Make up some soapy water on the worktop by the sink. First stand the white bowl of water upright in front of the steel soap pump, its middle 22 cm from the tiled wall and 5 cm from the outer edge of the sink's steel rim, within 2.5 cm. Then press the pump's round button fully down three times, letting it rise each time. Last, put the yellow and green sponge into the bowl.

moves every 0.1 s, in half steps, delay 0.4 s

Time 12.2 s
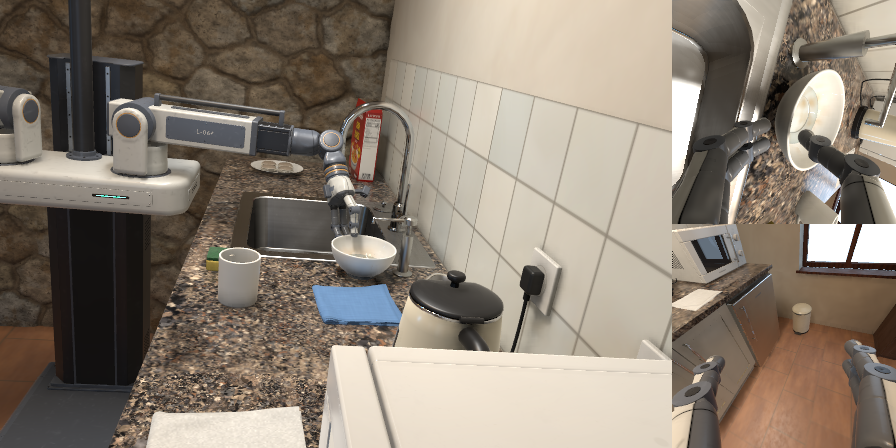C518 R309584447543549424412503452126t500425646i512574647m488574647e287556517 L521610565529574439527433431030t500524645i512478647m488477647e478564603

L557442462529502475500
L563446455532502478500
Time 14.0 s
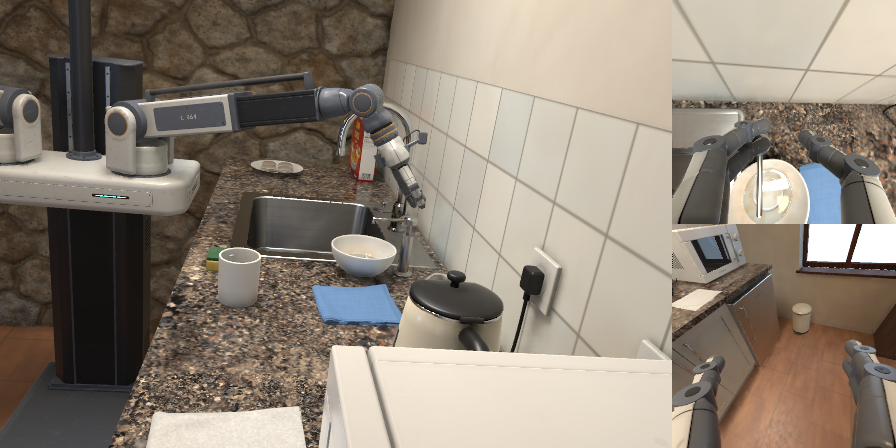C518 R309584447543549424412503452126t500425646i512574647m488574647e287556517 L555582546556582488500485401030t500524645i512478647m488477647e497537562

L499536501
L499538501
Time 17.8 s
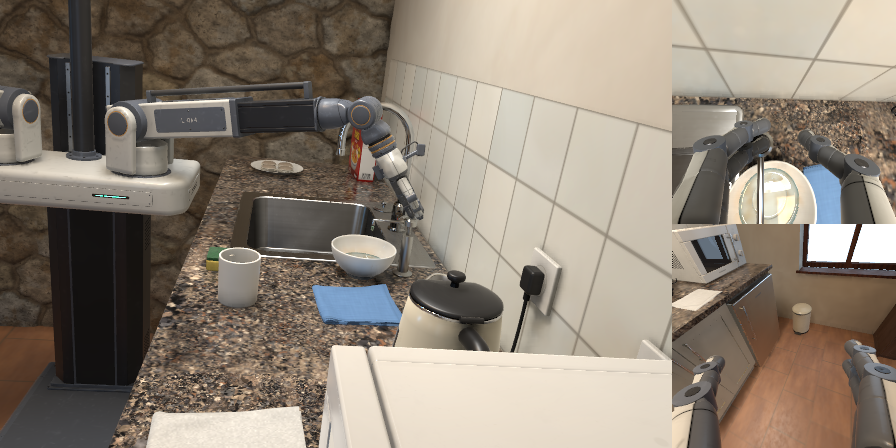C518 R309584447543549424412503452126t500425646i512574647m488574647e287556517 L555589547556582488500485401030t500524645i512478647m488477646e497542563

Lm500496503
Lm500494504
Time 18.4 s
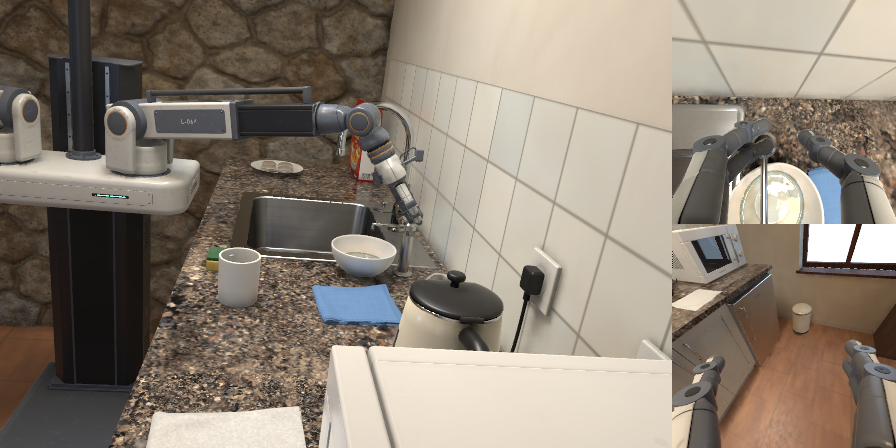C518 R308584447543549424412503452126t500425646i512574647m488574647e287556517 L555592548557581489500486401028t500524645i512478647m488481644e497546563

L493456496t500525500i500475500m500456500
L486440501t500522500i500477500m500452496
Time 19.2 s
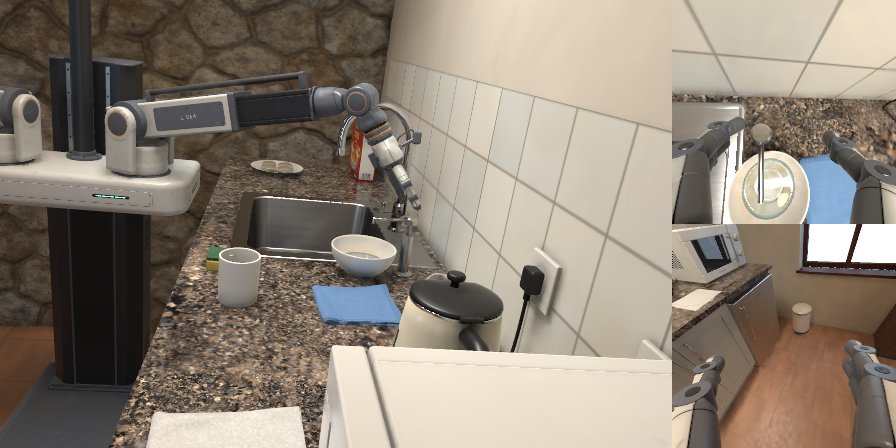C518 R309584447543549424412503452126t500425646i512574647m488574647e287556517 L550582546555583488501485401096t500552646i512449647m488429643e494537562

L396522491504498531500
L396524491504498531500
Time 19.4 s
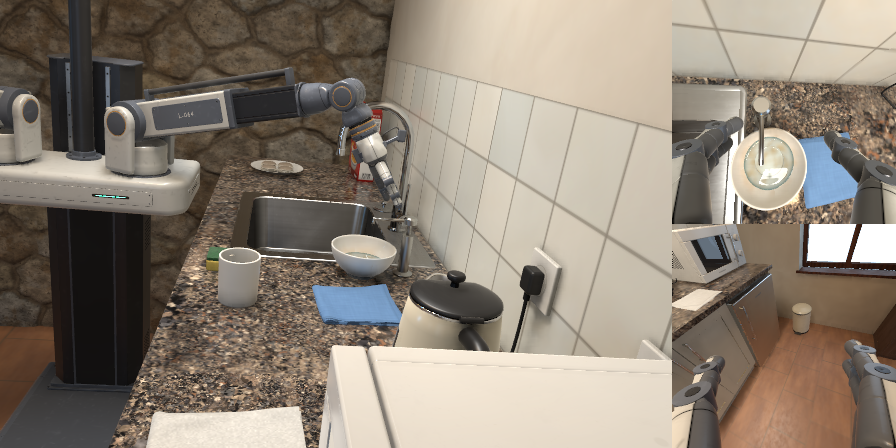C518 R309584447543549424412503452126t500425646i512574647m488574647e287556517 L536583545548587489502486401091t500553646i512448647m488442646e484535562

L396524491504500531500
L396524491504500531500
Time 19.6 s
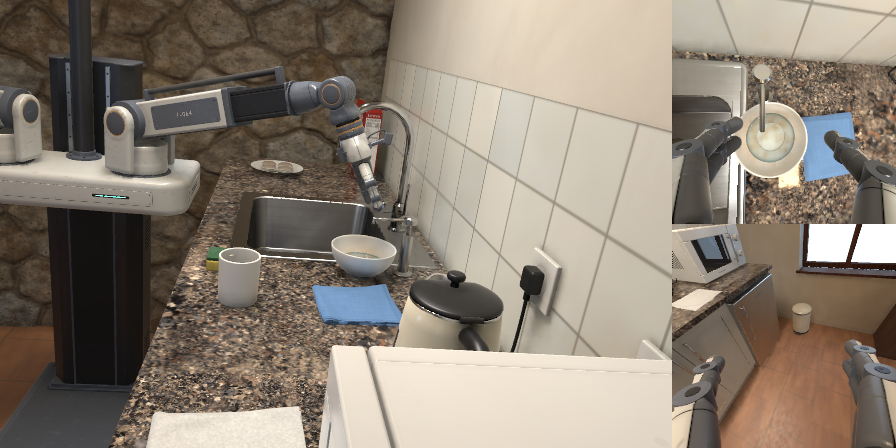C518 R309584447543549424412503452126t500425646i512574647m488574647e287556517 L528584544541591490503488401090t500553646i512447647m488446647e482535561

L396522491504500531500
L396524491504500531500
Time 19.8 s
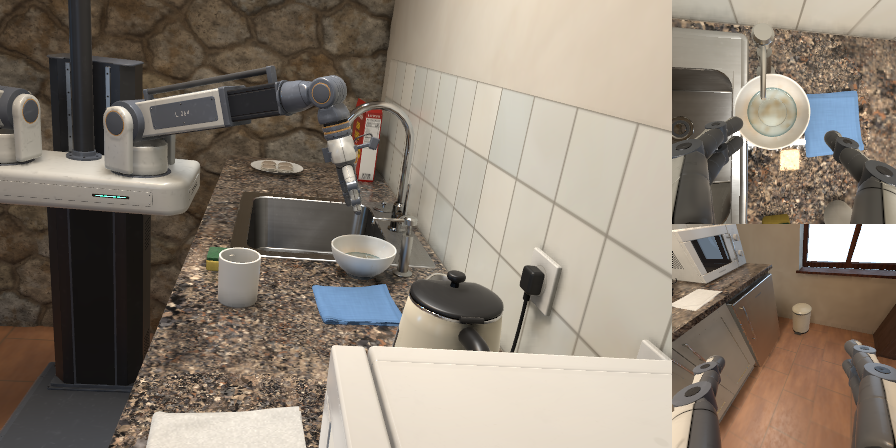C518 R309584447543549424412503452126t500425646i512574647m488574647e287556517 L518587543532594491505489401089t500554646i512447647m488447647e477535560

L396524491504500531500
L396524491505498532500
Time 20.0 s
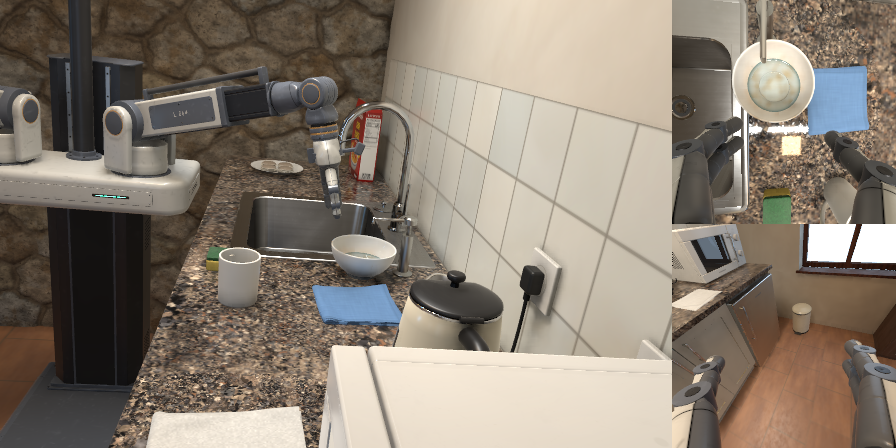C518 R309584447543549424412503452126t500425646i512574647m488574647e287556517 L507590543522597492506491401089t500554646i512447647m488447647e473536559

L398524490504498531500
L398526490505500530500
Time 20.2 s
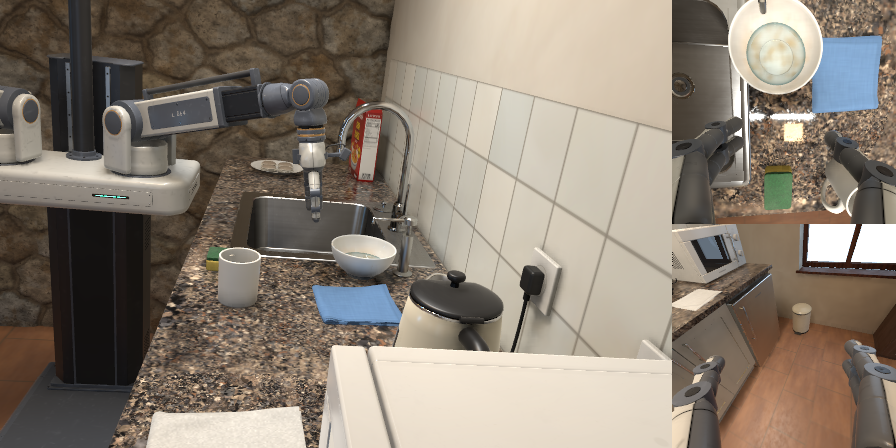C518 R309584447543549424412503452126t500425646i512574647m488574647e287556517 L494593541510599494507494400089t500554646i512447647m488447647e466538557

L403528492504500523500
L411528493502500515500
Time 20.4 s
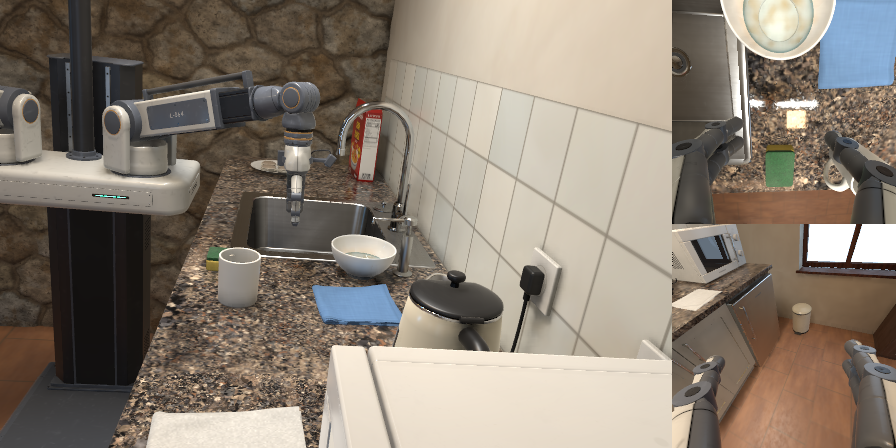C518 R309584447543549424412503452126t500425646i512574647m488574647e287556517 L483595540499600496508496400089t500554646i512447647m488447647e462540556

L430532496
L456536497
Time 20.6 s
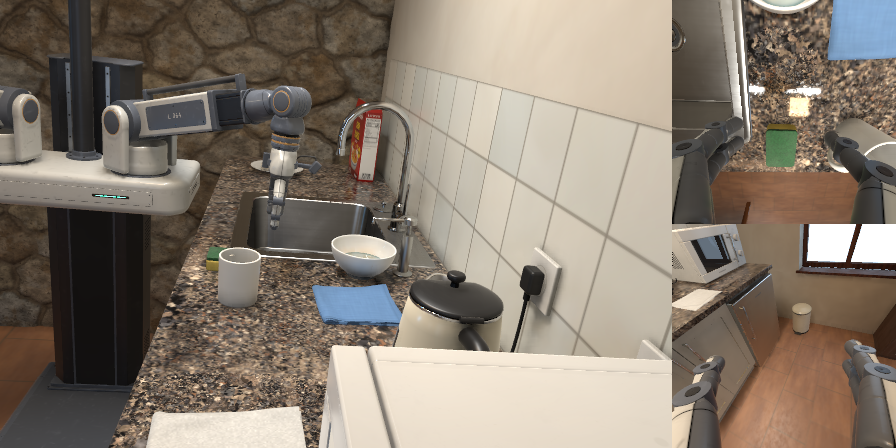C518 R309584447543549424412503452126t500425646i512574647m488574647e287556517 L472598539489599497509498400089t500554646i512447647m488447647e458543555

L480528498
hold
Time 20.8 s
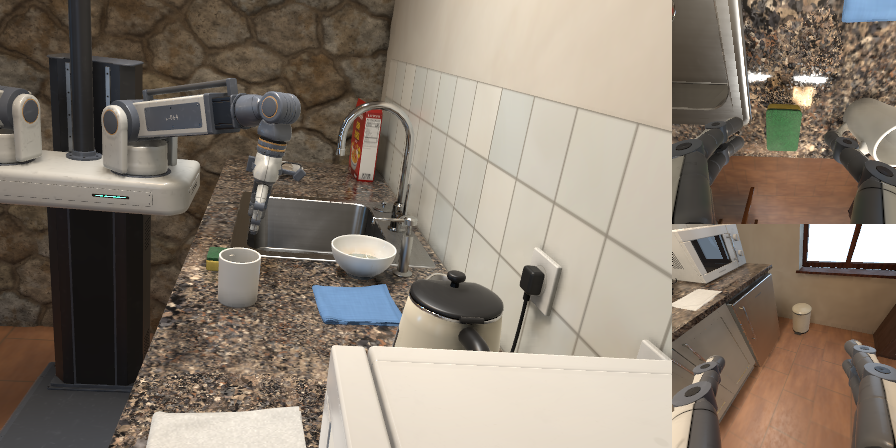C518 R309584447543550424412503452126t500425646i512574647m488574647e287556517 L465600539485599498509500400089t500554646i512447647m488447647e456544554

L499500501
hold
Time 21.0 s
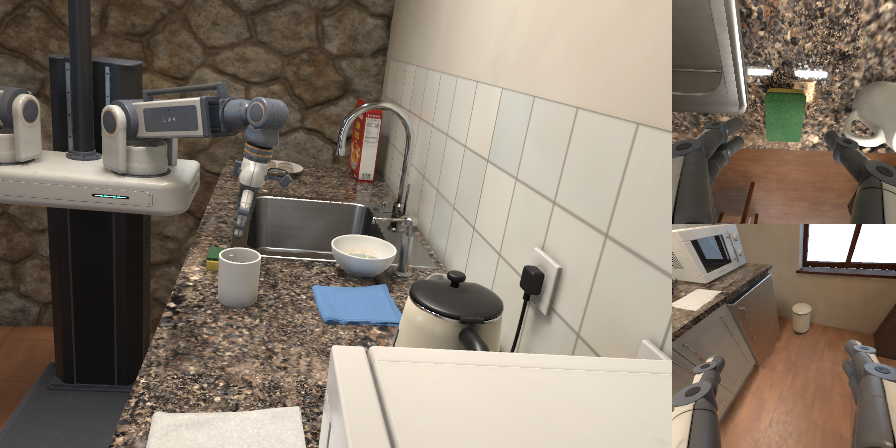C518 R308584447543549424412503452126t500425646i512574647m488574647e287556517 L458604538483599499509500400089t500554646i512447647m488447647e450547554

hold
hold
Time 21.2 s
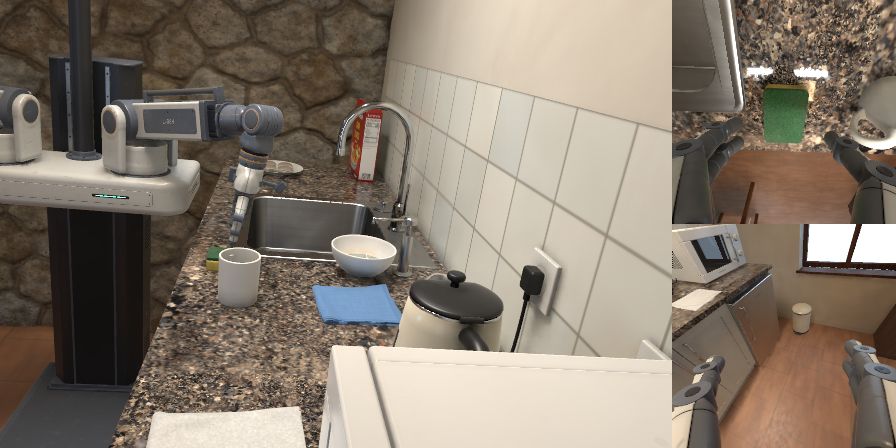C518 R309584447543549424412503452126t500425646i512574647m488574647e287556517 L457607538483598499509500400089t500554646i512447647m488447647e448550554

hold
L501498501
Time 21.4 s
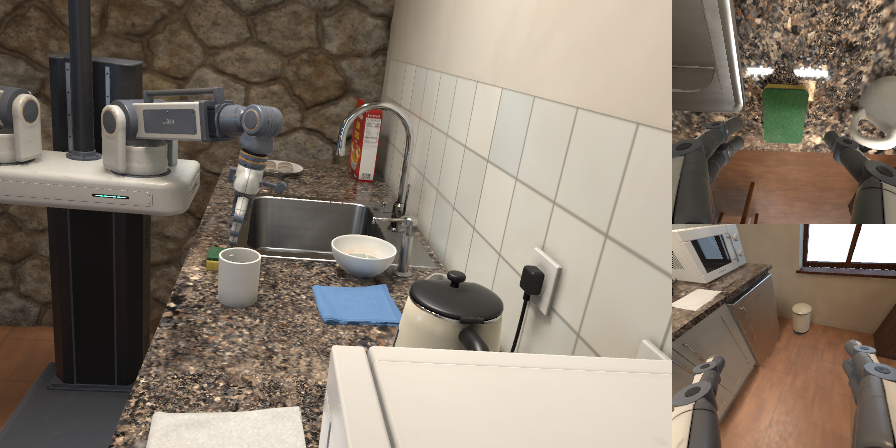C518 R309584447543549424412503452126t500425646i512574647m488574647e287556517 L457607538483598498509500400089t500554646i512447647m488447647e448550554

hold
hold
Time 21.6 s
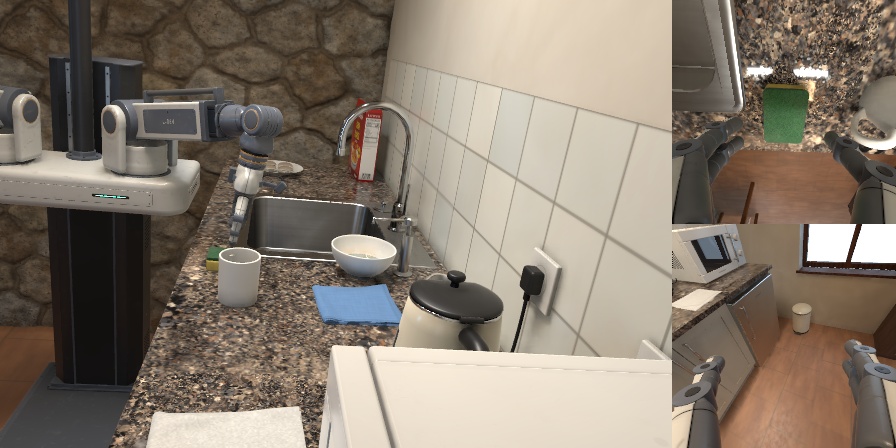C518 R308584447543549424412503452126t500425646i512574647m488574647e287556517 L457607538483598498509500400089t500554646i512447647m488447647e448550555

hold
L499522501
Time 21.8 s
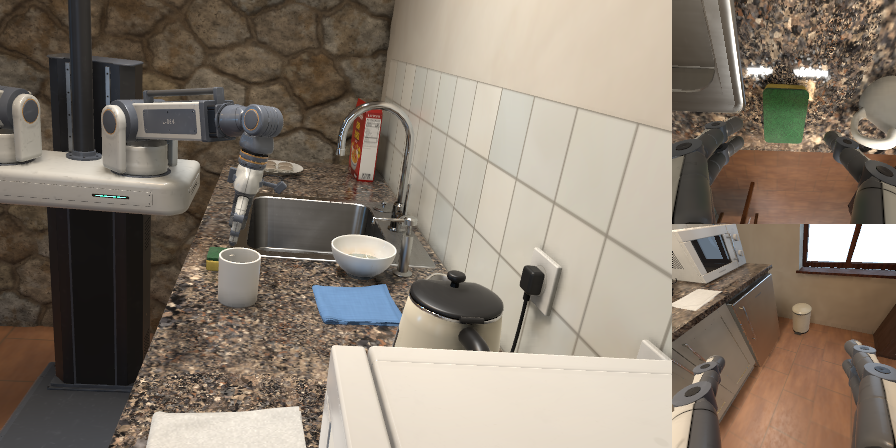C518 R308584447543549424412503452126t500425646i512574647m488574647e287556517 L457607538483598498509500400089t500554646i512447647m488447647e448550555

L497546503
L499560504500498500500
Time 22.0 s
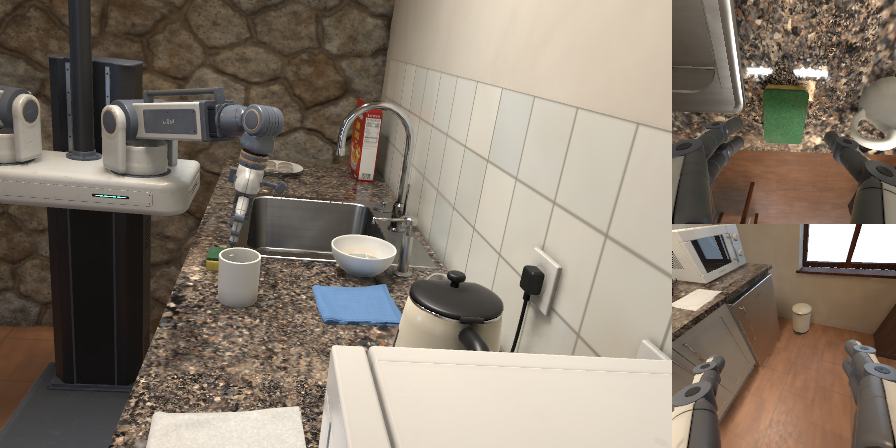C518 R309584447543549424412503452126t500425646i512574647m488574647e287556517 L457607538483598498509500400089t500554646i512447647m488447647e448550555

L500556503
L501548501
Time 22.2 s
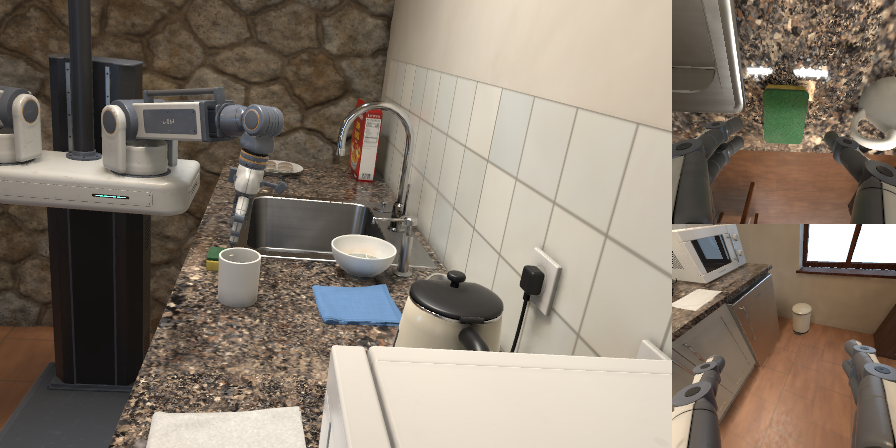C518 R308584447543549424412503452126t500425646i512574647m488574647e287556517 L457608538483598498509500400089t500554646i512447647m488447647e448551555

L500536500
L499524501
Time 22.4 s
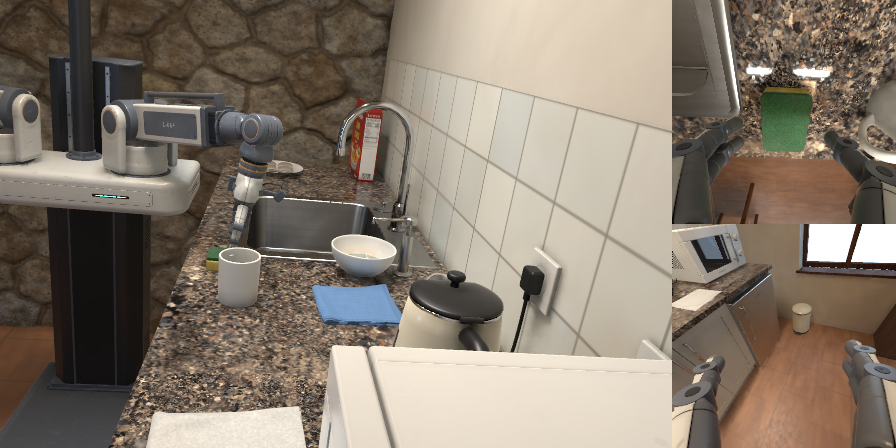C518 R309584447543549424412503452126t500425646i512574647m488574647e287556517 L457615538482598498509500400089t500554646i512447647m488447647e448556555

L499514501
L499506501
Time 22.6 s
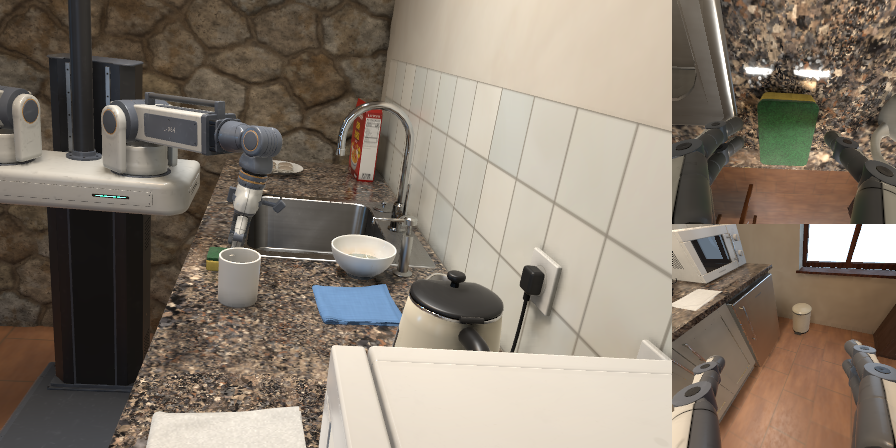C518 R309584447543549424412503452126t500425646i512574647m488574647e287556517 L457620539482598498510500400089t500554646i512447647m488447647e448561555

L500500500500498500500
hold
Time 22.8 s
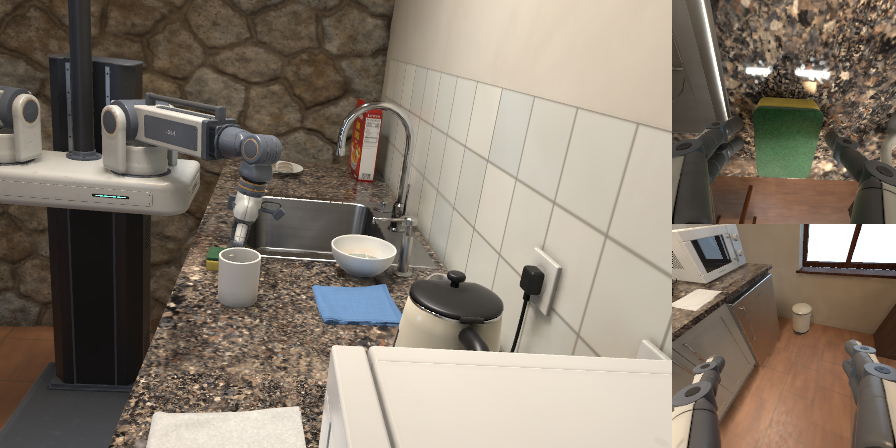C518 R309584447543549424412503452126t500425646i512574647m488574647e287556517 L457622538483598498510500400089t500554646i512447647m488447647e448562555

hold
hold
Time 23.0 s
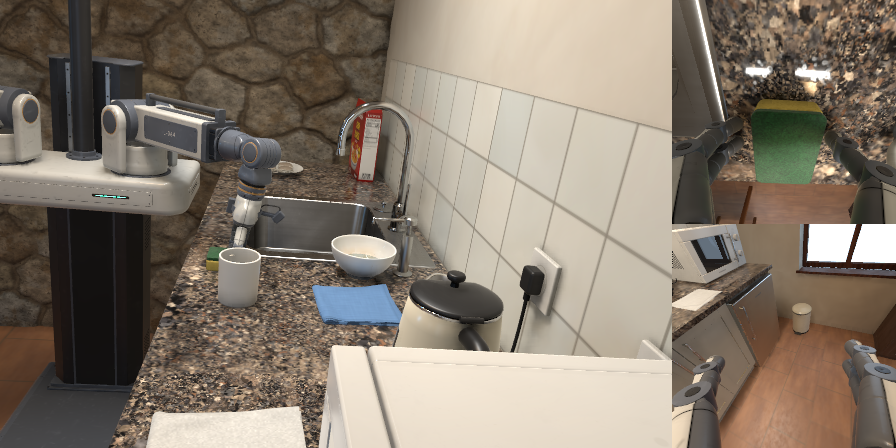C518 R309584447543549424412503452126t500425646i512574647m488574647e287556517 L457624539483598498510500400089t500554646i512447647m488447647e448563555

Lt500493500i500507500m500508500
Lt500490500i500511500m500512500
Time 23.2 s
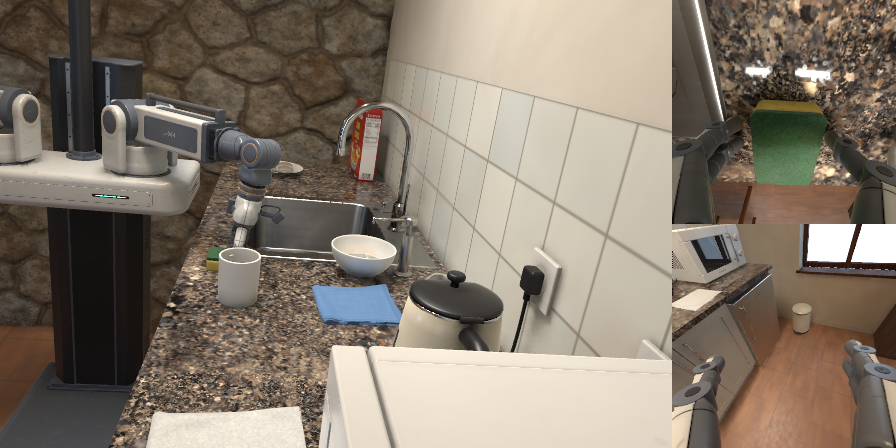C518 R309584447543549424412503452126t500425646i512574647m488574647e287556517 L457624538483598498511500401089t500554646i512447647m488447647e448564555

Lt500490500m500512500
Lt500493500i500511500m500512500
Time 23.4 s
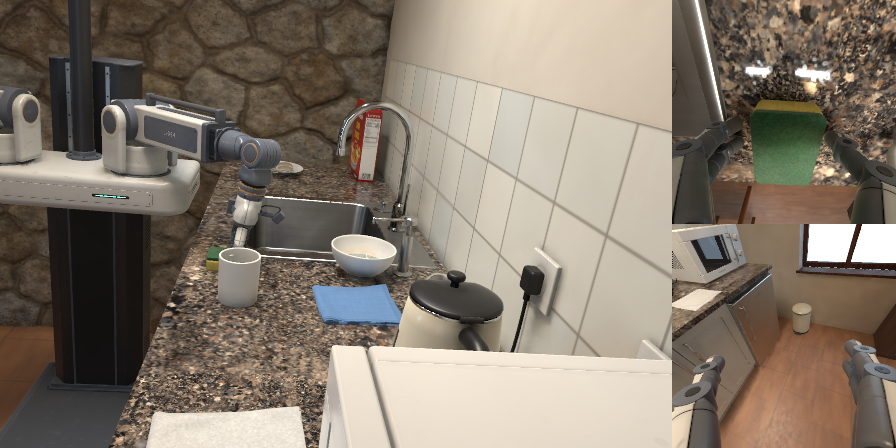C518 R309584447543549424412503452126t500425646i512574647m488574647e287556517 L457624538483598498511500401089t500554646i512447647m488447647e448564555

L499498501t500495500i500511500m500512500
Lt500495500i500512500m500511500
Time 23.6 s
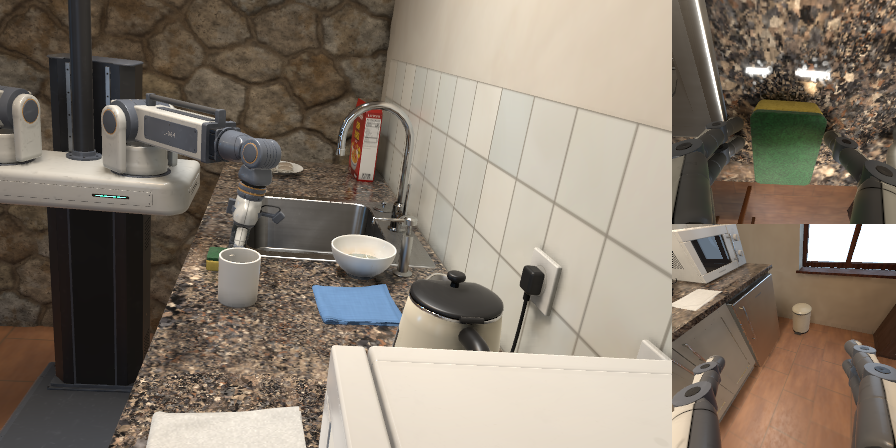C518 R309584447543549424412503452126t500425646i512574647m488574647e287556517 L457624538483598498511500401083t500551646i512450647m488451647e448564555

Lt500493500i500505500m500505500
Lt500488500i500506500m500505500
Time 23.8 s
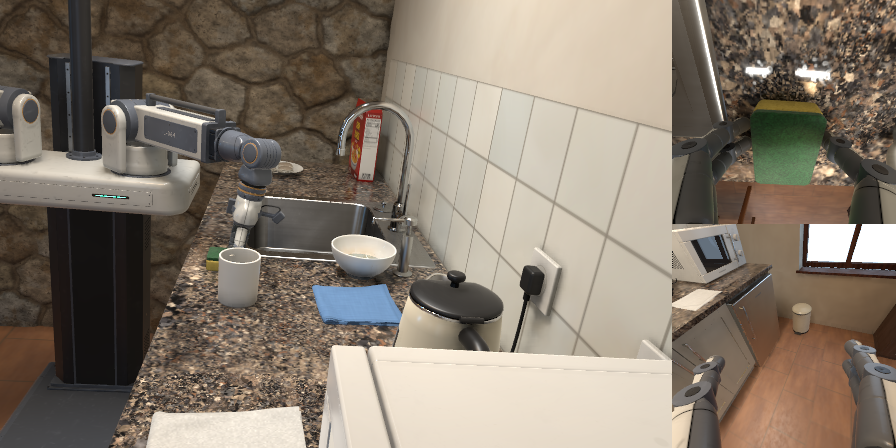C518 R309584447543549424412503452126t500425646i512574647m488574647e287556517 L457624538483598498511500401070t500544646i512457647m488458647e448564555

Lt500497499i500503499m500503499
Lt500494499i500507499m500507499
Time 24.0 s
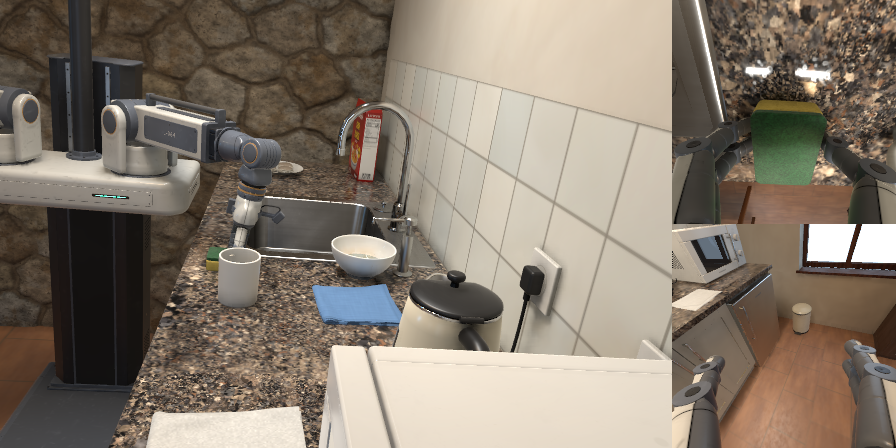C518 R309584447543549424412503452126t500425646i512574647m488574647e287556517 L457624538483598498511500401062t500543646i512463647m488464647e448564555

Lt500490498i500512498m500512498
Lt500488498
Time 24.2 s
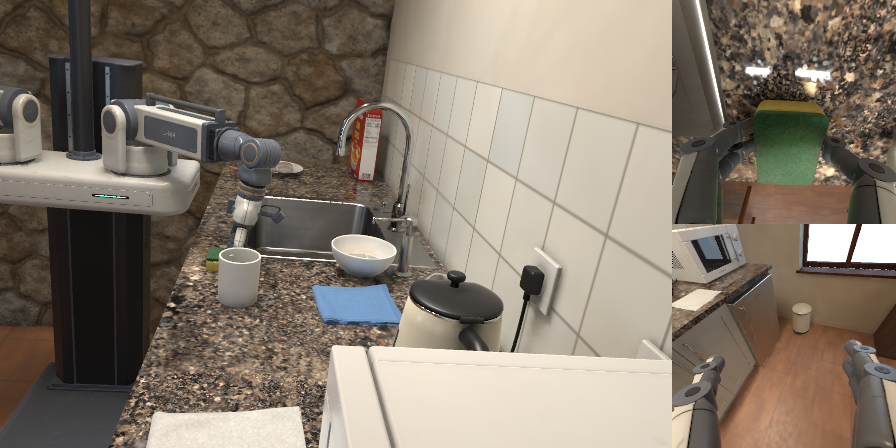C518 R309584447543549424412503452126t500425646i512574647m488574647e287556517 L457624538483598498511500401057t500541646i512466647m488466647e448564555

L499488501t500489498i500510498m500510498
L499472501t500489498i500509498m500510498
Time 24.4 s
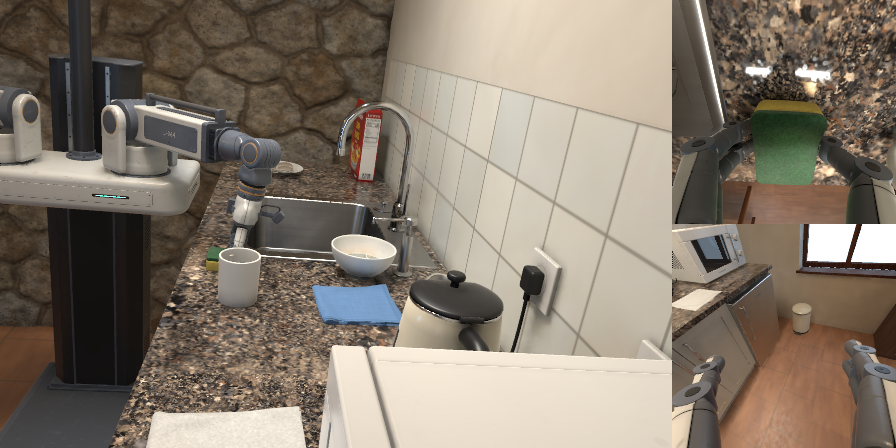C518 R309584447543549424412503452126t500425646i512574647m488574647e287556517 L457624538483598498511500401055t500538646i512466647m488467647e448563555

L504448501i500509498
L511428502m500509499
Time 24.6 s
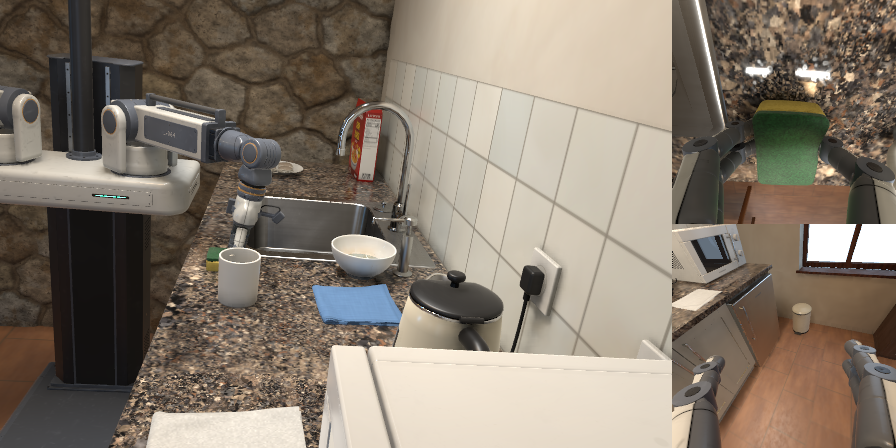C518 R309584447543549424412503452126t500425646i512574647m488574647e287556517 L457624538483598498511500401049t500536645i512470647m488470646e448564555

L536426506m500507499
L568438509t500495500i500504500m500505500
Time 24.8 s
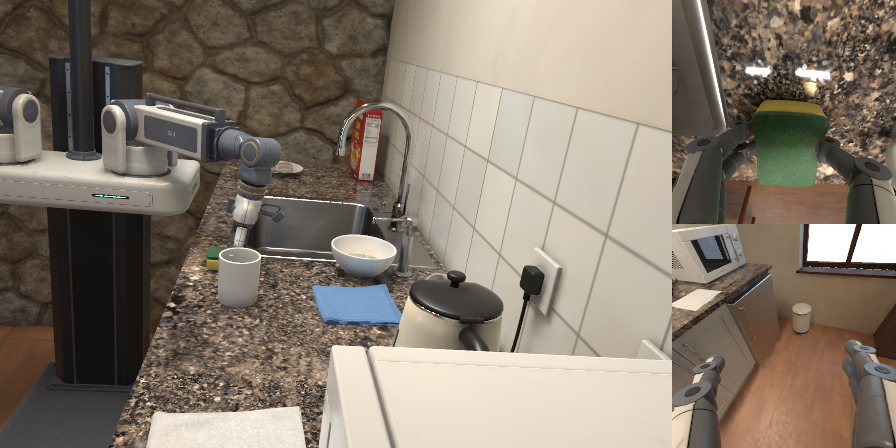C518 R309584447543549424412503452126t500425646i512574647m488574647e287556517 L457622538483598498511500401043t500533645i512474646m488473646e448562555

L597456511500502500500t500497500i500503500m500504500
L608468510t500498500i500502500m500503500
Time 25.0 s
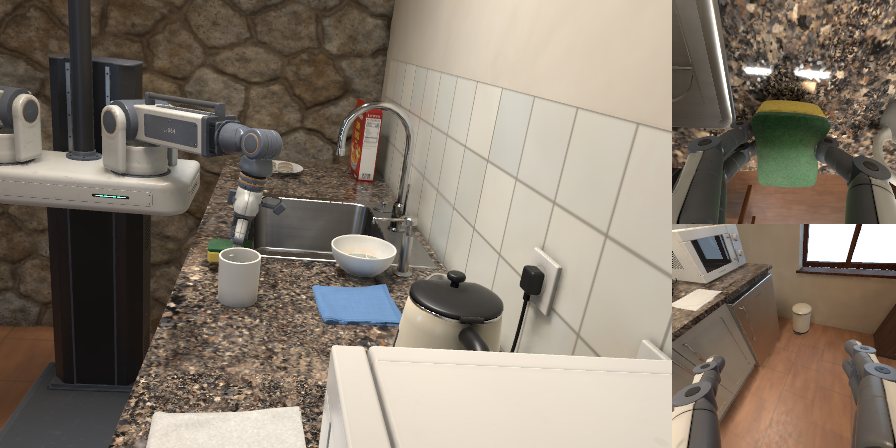C518 R309584447543549424412503452126t500425646i512574647m488574647e287556517 L458617538483598498511500401040t500532645i512475646m488475646e448560555

L609476511
L611478513500500500500t500498500i500502500m500503499
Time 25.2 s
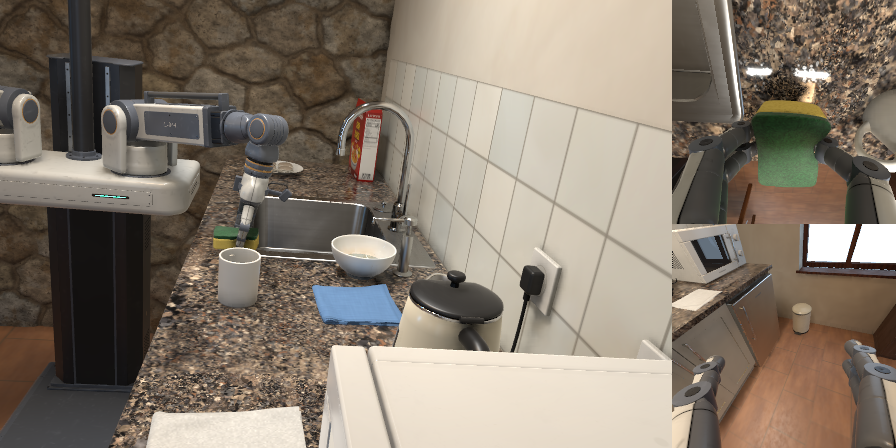C518 R308584447543549424412503452126t500425646i512574647m488574647e287556517 L462610539483598498511500401039t500531645i512476646m488476646e450554555

L611480513
L611482513500500500500
